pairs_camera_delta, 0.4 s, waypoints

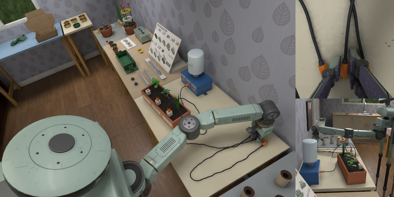R 597 219 1010, 20 68 71, -28 -65 70, 13. Base. Camera 1001, -20 -68 -71

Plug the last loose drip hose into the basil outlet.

position x=-1 y=-5 z=-5 grip=-13
